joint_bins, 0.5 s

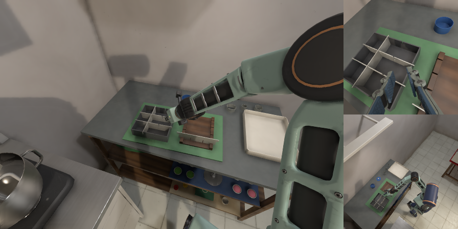R joints -21 33 32 116 72 -8 90, 417 465 130, 33 52 -79, 85 -52 1, 31. Torso joints 346. Base. Head 33 46. Camera -12 179 684, 58 38 -72, 55 -84 0

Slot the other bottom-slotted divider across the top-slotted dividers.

166 120 107 132 77 215 84 57 128 128 128 128 128 128
